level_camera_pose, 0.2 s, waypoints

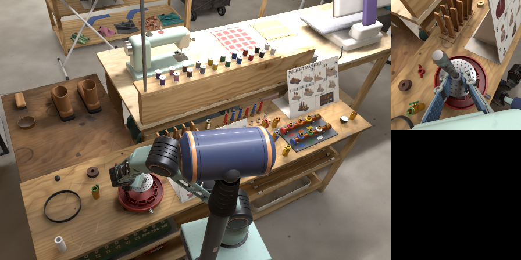R -147 1229 850, 16 82 54, 96 0 -28, 27. Base. Camera 1378, 6 72 69, 100 -8 0
R463807462516582554596500472027 B500500500

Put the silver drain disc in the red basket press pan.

R463818462516582555596500472016
